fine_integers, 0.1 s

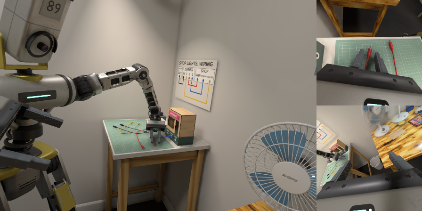R 370 -135 1090, 55 72 -43, 64 -69 -32, 110. L 307 510 842, 39 -62 -68, -85 -53 0, 31. Base. Camera 704 -347 1256, -41 89 -21, 89 44 9
37012,-13494,109009,-21392,-5985,-11279,11000,30743,51038,84238,22483,-12461,9807,3124,0,0,0

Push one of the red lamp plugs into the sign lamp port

36995,-13483,109015,-21385,-5988,-11287,11000,31024,50528,83741,22495,-12461,9792,3124,8,18,-2
